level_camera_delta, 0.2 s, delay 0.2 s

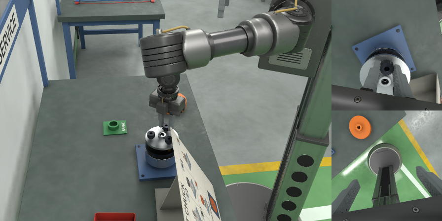R 235 547 1347, 0 100 0, 29 0 96, 110. L 29 815 977, 0 100 0, 88 0 -48, 25. Base. Camera 957, 2 61 79, 100 -3 0

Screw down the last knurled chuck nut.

R499500500 L499500501500575500515 B500500500
